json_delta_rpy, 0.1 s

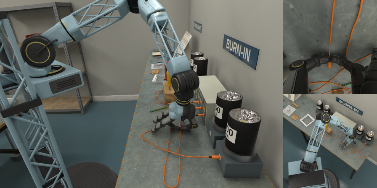R 433 -494 5, 13 17 -98, -59 81 7, 0, tips 0 -13 158, 30 122 159, 0 8 161, -30 122 159. Base. Camera -148 -926 547, 58 69 -43, 74 -67 -8

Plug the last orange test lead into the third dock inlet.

{"arm": {"position": {"x": 0.4, "y": -0.2, "z": 1.6}, "index": {"index_x": 0.0, "index_y": -3.0, "index_z": 1.8}}}
